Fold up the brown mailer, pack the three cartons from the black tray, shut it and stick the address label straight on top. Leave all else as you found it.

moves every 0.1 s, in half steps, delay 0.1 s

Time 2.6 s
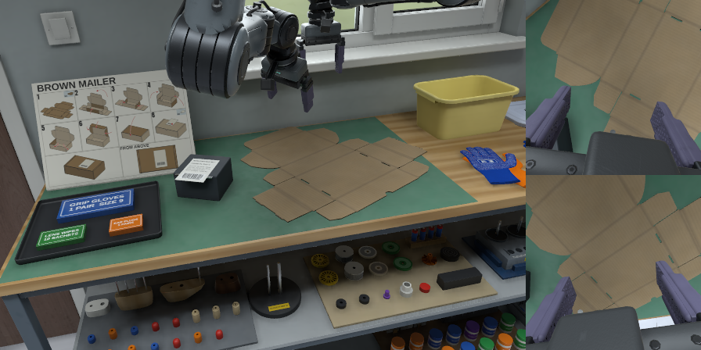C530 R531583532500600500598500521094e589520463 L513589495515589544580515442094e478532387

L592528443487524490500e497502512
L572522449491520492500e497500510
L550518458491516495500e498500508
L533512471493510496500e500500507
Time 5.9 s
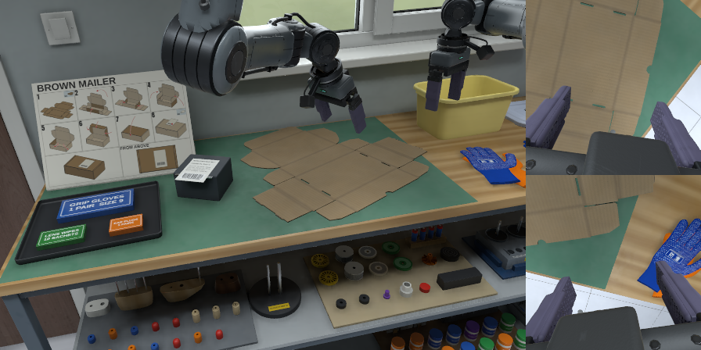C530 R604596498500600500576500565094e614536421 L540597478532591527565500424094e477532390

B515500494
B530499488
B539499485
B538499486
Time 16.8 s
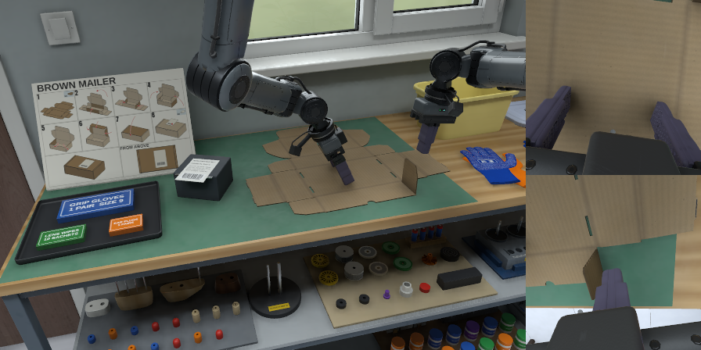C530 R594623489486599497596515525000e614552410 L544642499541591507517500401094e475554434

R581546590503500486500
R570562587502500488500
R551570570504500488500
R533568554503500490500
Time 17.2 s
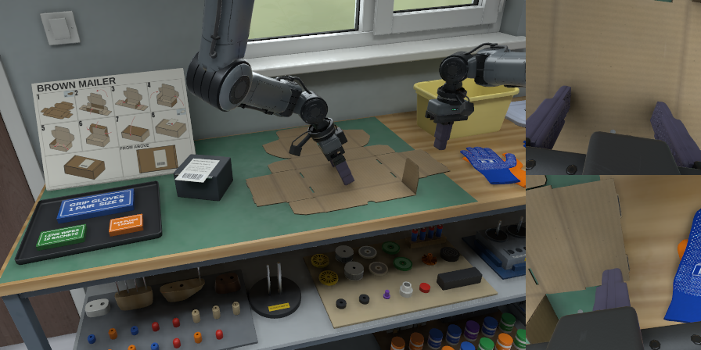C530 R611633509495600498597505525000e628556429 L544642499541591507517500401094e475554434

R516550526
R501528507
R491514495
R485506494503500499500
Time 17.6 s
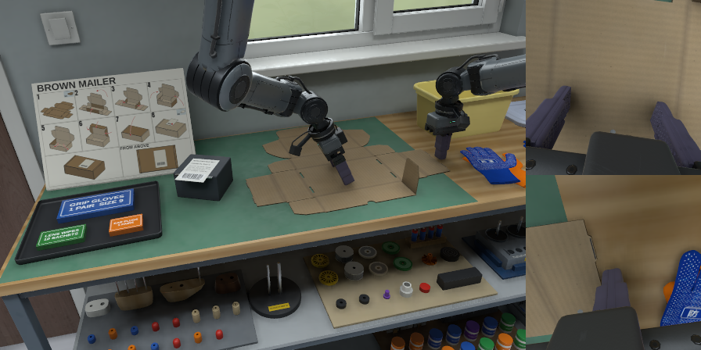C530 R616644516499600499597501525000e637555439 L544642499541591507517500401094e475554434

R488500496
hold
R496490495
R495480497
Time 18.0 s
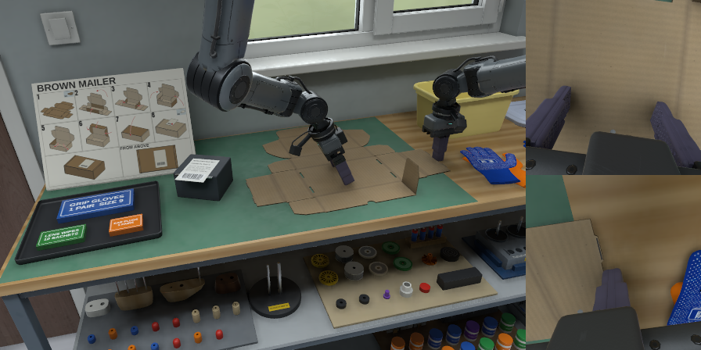C530 R614644516500600500597500525000e638555439 L544642499541591507517500401094e475554434

R491472495
R485466494
R478462491
R472462490
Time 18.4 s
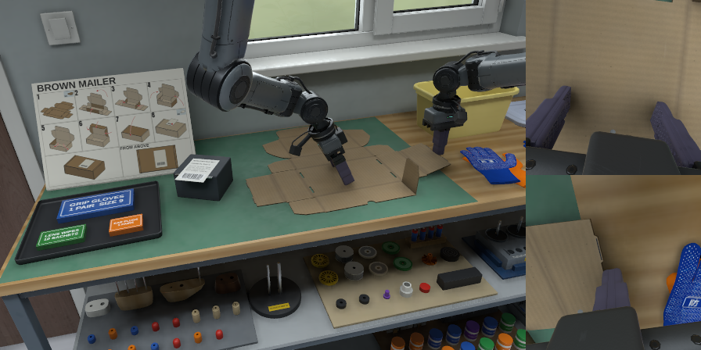C530 R613638516501600500597499525000e635556436 L544642499541591507517500401094e475554434

R465468488
R465476488
R491488495
R513498505
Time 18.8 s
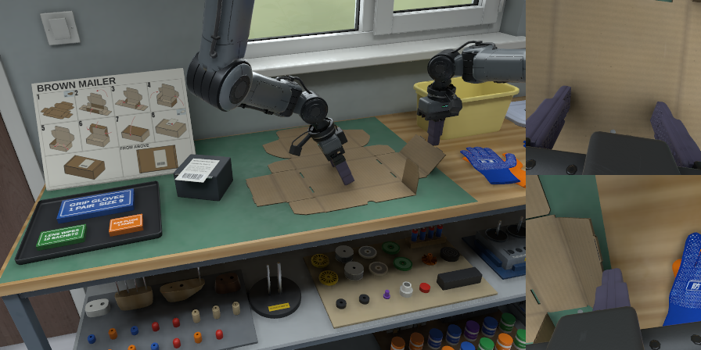C530 R608630514501600500597499525000e630557433 L544642499541591507517500401094e475554434

R500500525
R469498547
R446498564
R439502572
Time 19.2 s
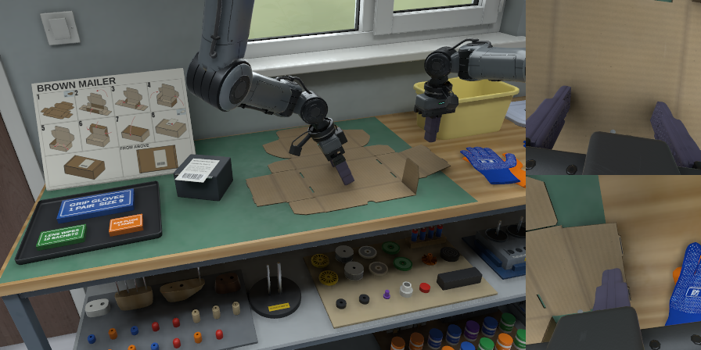C530 R606630520500600500597500525000e627557438 L544642499541591507517500401094e475554434

R440514570
R449532561
R471550539
R489558517
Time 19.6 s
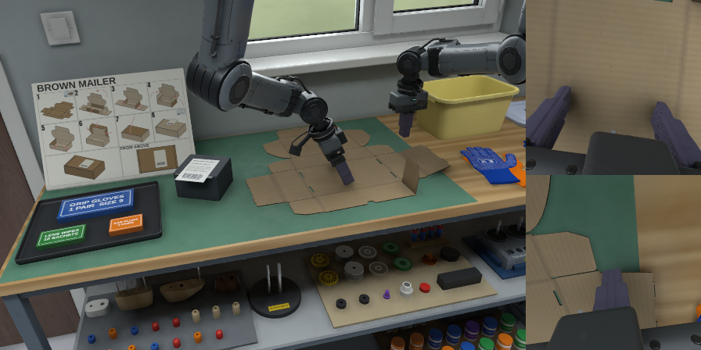C530 R592634535500600500597500525000e624556456 L544642499541591507517500401094e475554434

R499546502
R498526499
R501510498
hold
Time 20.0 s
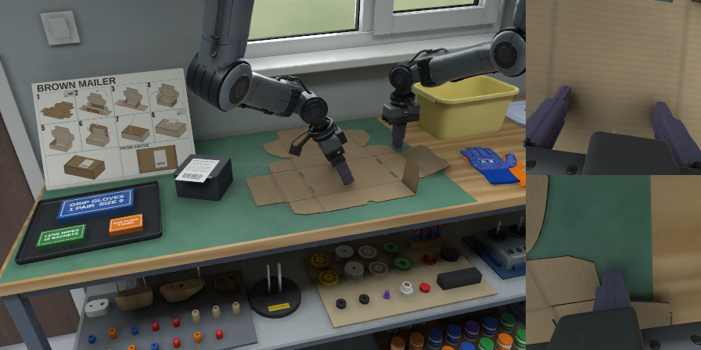C530 R590643537500600500597500525000e625554463 L544642499541591507517500401094e475554434

R503500499
hold
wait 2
R496504498
R492506498
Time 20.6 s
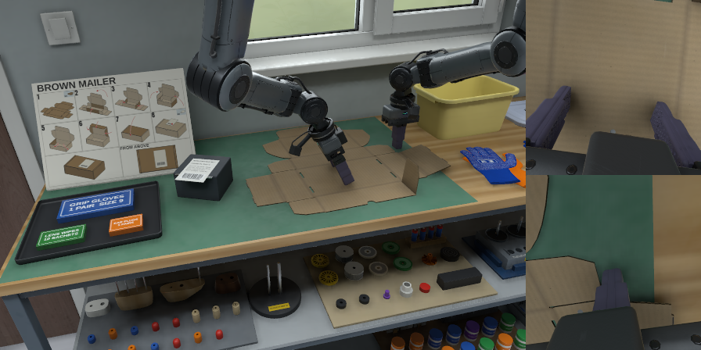C530 R590644537500600500597500525000e625554463 L544642499541591507517500401094e475554434

R488504496
R488500496
hold
R496498498
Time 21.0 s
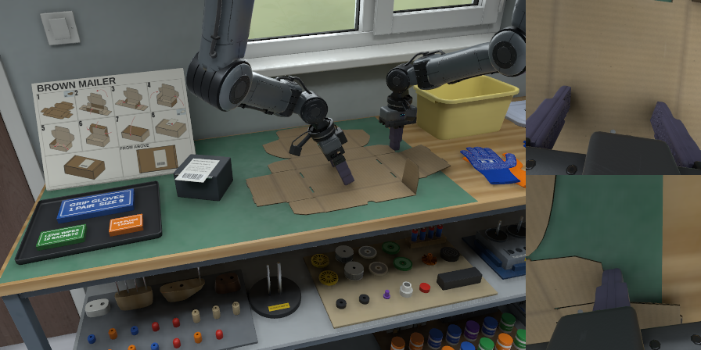C530 R589644536500600500597500525000e624554463 L544642499541591507517500401094e475554434

R496490498
R495482497
R490474497
R487468495
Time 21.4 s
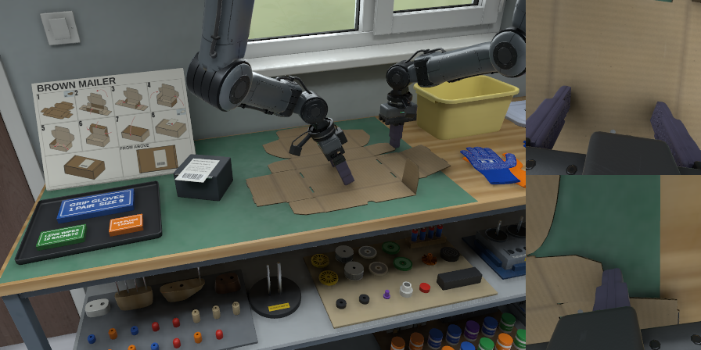C530 R588642536500600500597500525000e624555462 L544642499541591507517500401094e475554434

R480464494
R480468494499500502500
R500494500
R524524506
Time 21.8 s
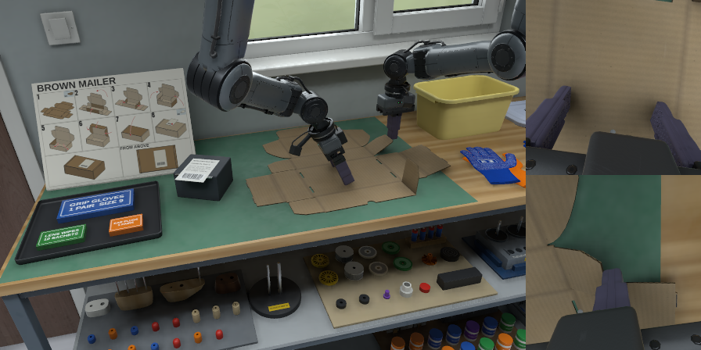C530 R586635536500600500597500525000e622555459 L544642499541591507517500401094e475554434

R528542508
R517548502
R498528499
R486500497
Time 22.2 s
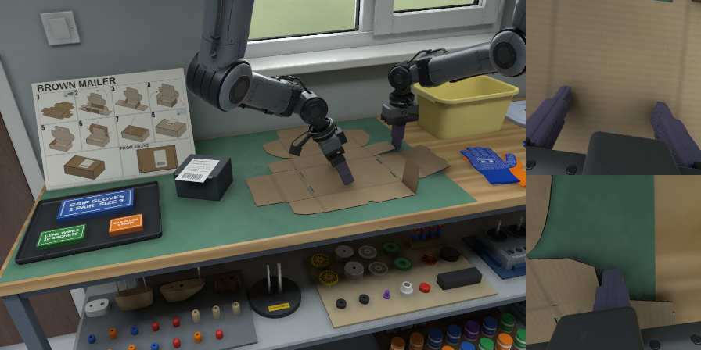C530 R590644537500600500597500525000e624554462 L544642499541591507517500401094e475554434

R482478495
R481464492
R472460490
R464462488
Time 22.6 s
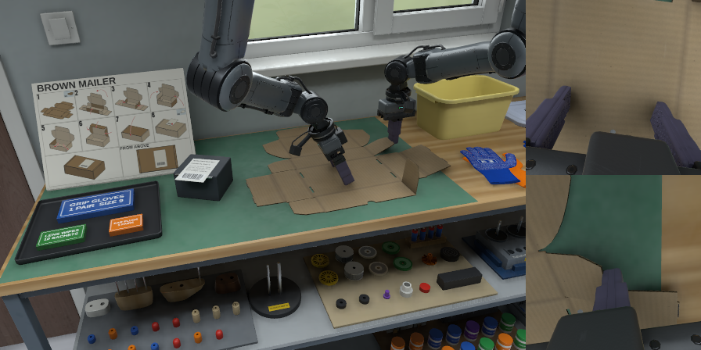C530 R586638536500600500597500525000e623555461 L544642499541591507517500401094e475554434

R451468486
R441476483
R434492479497500510500
R440500482496500516500
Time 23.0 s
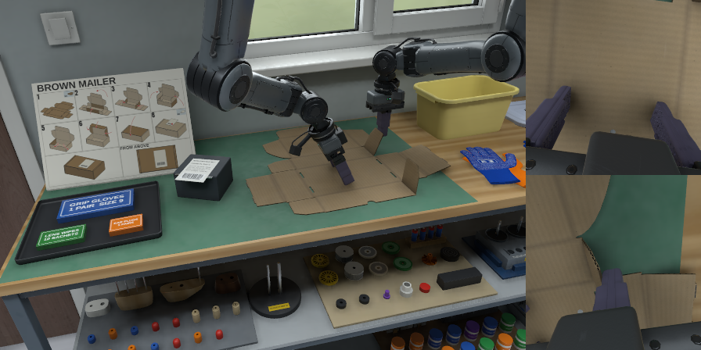C530 R576631533499600500597501525000e618556458 L544642499541591507517500401094e475554434

R447510485496500520500e471498498
R450518487495500522500
R458530489493500521500
R463538489494500520500
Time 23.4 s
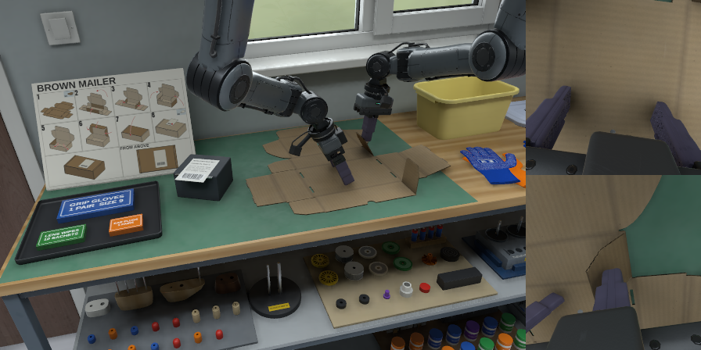C530 R564634530484599496595517525000e612555457 L544642499541591507517500401094e475553434

R474540493497500514500
R485536494498500508500
R495520497
R501502498 L504508497500500500460
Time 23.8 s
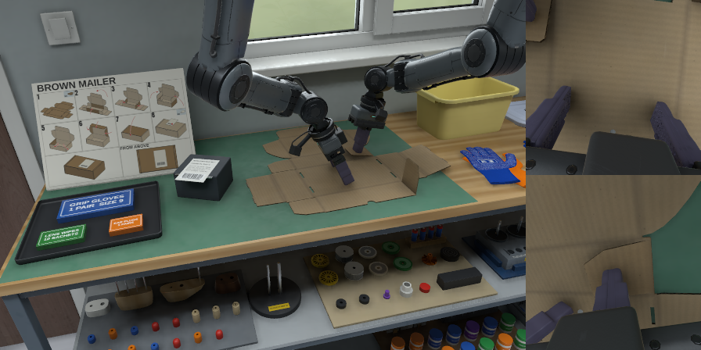C530 R558642529475597493594526524000e609555460 L544642499541591507517500401094e475553434

R502480496 L497490496500500500460
R503462495500498500500 L491468495500500500460
R503446495504488502500 L482444495500492500500
R504438497509476505540 L473436499496482503500
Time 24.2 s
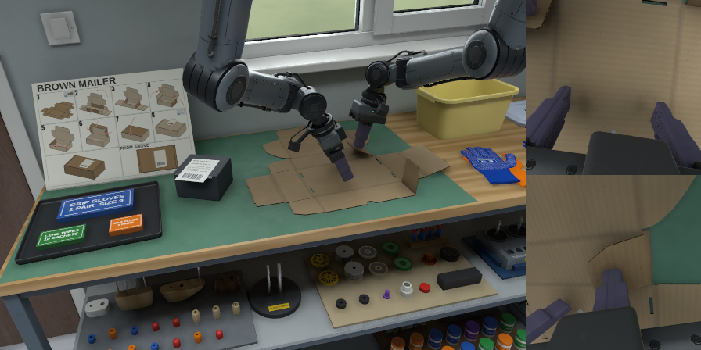C530 R559636528475596493593526526000e608555458 L543637498541591507517500402092e473553433

R504436493514460507540 L460446504490466506460
R501438485518446509540 L446460512486450509460
R494450469519440510540 L432478518486440509460
R483466455519438510540 L427492523486440509460
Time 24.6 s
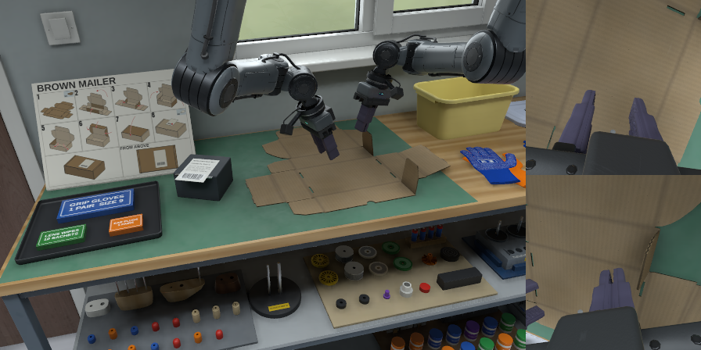C530 R559622525470595496577526558010e606556452 L532626499533594512546495412034e470553426

R478486443519438510540 L426500520484440509500
R475502440519438512540 L427502523485440510500
R475514440517438511540 L428504521485442510500
R474522441519440510533 L426502520485442510500
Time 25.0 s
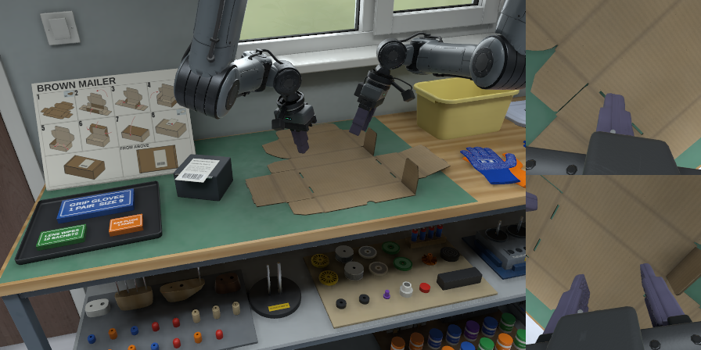C530 R554619513465593495539520590068e607557445 L516626504520597514582491443000e471553423

R480534449519440510500 L427502523485440510500
R488548455519440512500 L428504521485440510500
R494558472519444512500 L428508521485442510500
R500562482517452511500 L433518516485442510500
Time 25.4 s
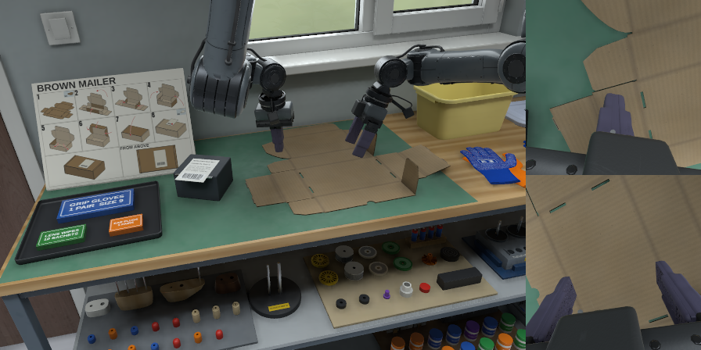C530 R550628502461591491493507600093e620557445 L499627509508599509599493486000e476555425

R502556488511470506500 L448538513486446509500
R504548493 L464554508489456508500
R502536496 L478556502494476506500
R501526498 L491550500498492504500
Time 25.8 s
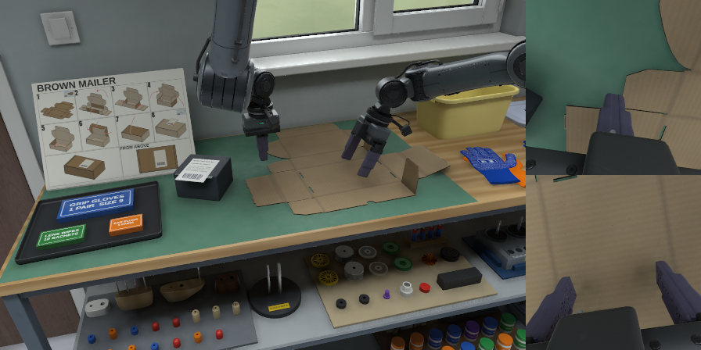C530 R551640499459591489475500597093e626557449 L489636511500600500597500524000e478555431

R500518500 L500536500
R499512502 L502520501
R499508502 L502508501
hold
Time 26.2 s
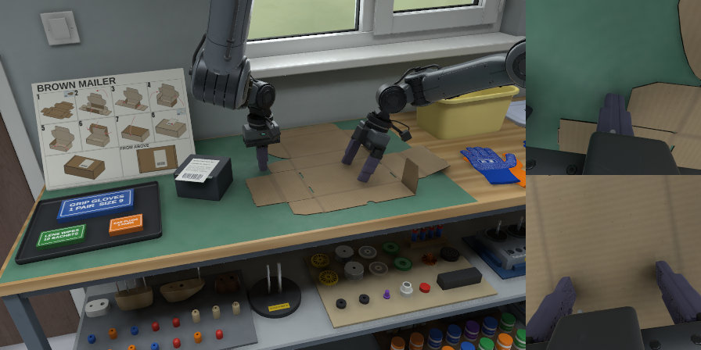C530 R551642499459591489475500597094e626556450 L489643511499600500597501525000e475554433

hold
L504504500
L509508500
L512506502
L513502505
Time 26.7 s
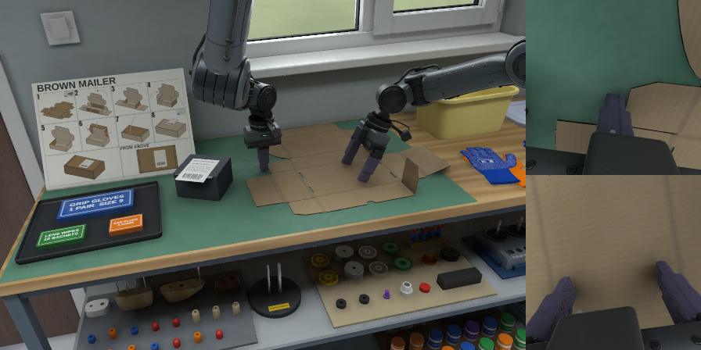C530 R551642499459591489475500597094e626557450 L490644511499600500597501525000e475554434

hold
L505498503
L505490503
L505482503
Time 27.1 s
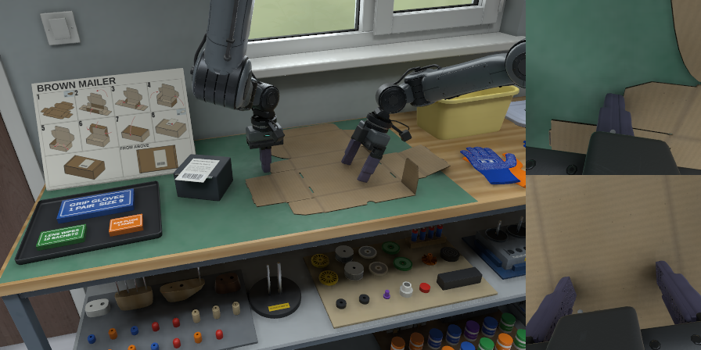C530 R551642499459591489475500597094e626557450 L491644511499600500597501525000e476554434

L510472503
L514466503
L519464503
L519468503
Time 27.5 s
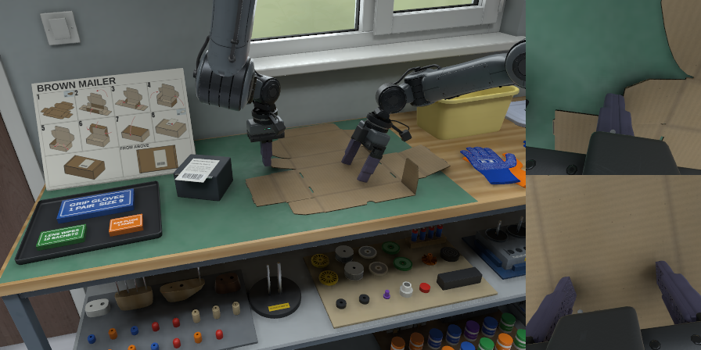C530 R551642499459591489475500597094e626557450 L492639512499600500597501525000e478554433

L498494499
L477522492
L472542492
L481548497
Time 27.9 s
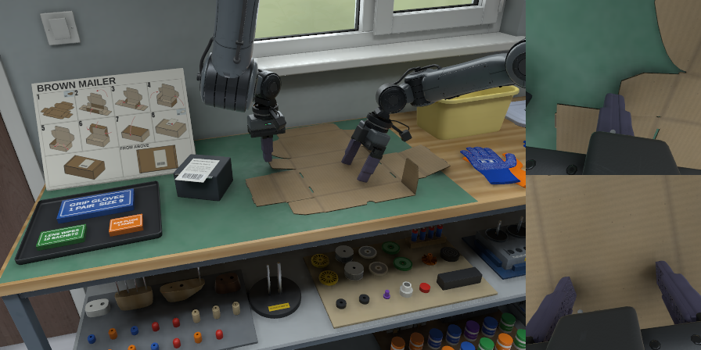C530 R551642499459591489475500597094e626557450 L492637512499600500597501525000e478555432

L501528503
L516500504
L520478504
L518464505
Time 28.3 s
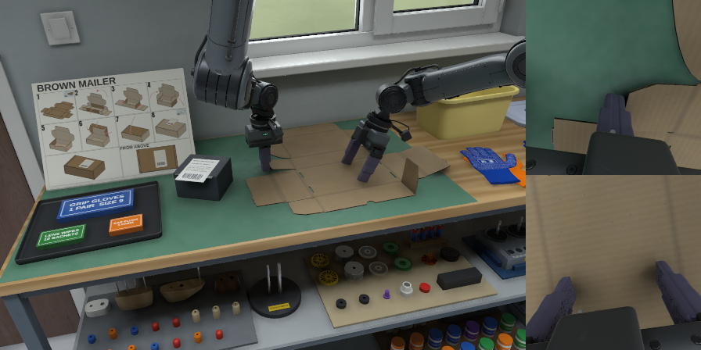C530 R551642499459591489475500597094e626557450 L491643512499600500597501525000e477554434

L528458506
L538460509
L551468511
L561476514502500496500
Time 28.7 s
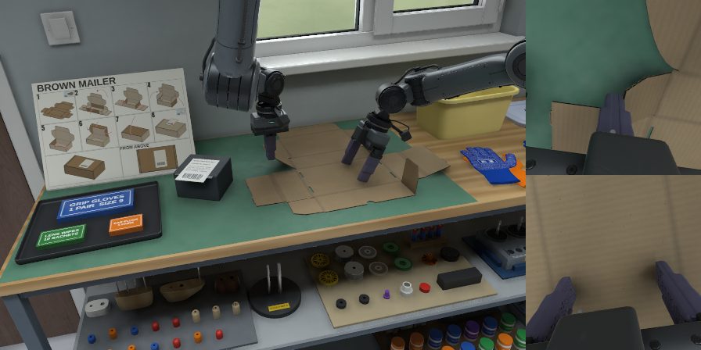C530 R551642499459591490475500597094e626557450 L495634513499600500597501525000e481555432

L569490516503500490500
L561500517504500484500
R500508500 L555510516506500480500
L552520514507500479500e507500508
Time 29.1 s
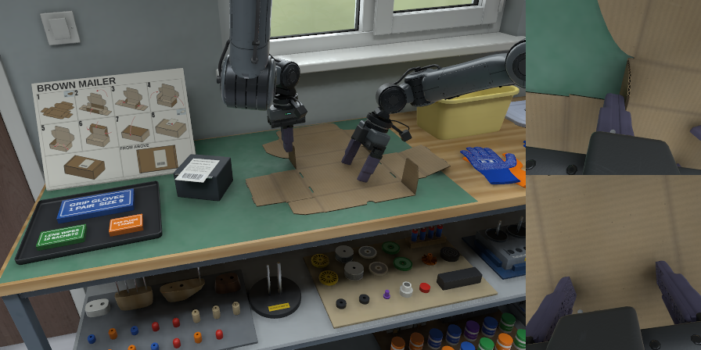C530 R551642499459591490475500597094e626557450 L509631516505600501597495524000e488556434

L545530510507500479500e501498512
L534538509504500480500
L524540506503500486500
L516534504502500492500
